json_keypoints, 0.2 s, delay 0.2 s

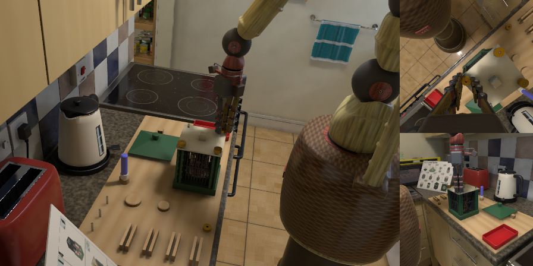R 421 79 1111, 0 0 -100, 41 91 0, 22. Camera 115 1074 1738, 30 -79 -54, -90 -42 11
{"arm": {"points": [420.6, 78.8, 1231.0, 412.3, 59.7, 1111.0, 429.6, 97.7, 1111.0]}}

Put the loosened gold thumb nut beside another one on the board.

{"arm": {"points": [420.0, 78.0, 1235.7, 420.1, 62.2, 1115.7, 421.0, 94.2, 1115.8]}}
